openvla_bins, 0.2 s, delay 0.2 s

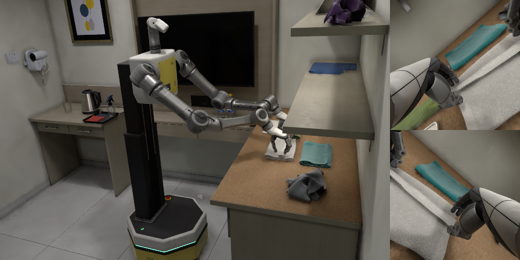R 478 111 1917, 11 93 35, 95 1 -32, 36, tips 14 25 134, 25 77 136, 6 77 135, -11 77 131. L 566 31 2114, 10 93 34, -89 -7 46, 35, tips 14 -25 134, 25 -77 135, 6 -76 135, -12 -76 132. Base. Camera 887, -7 -93 -36

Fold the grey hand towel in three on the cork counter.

129 128 127 126 132 119 89 128 128 128 128 128 128 128 128 128 128 128 128 129 129 128 124 131 120 88 128 128 128 128 128 128 128 128 128 128 128 128 128 128 128
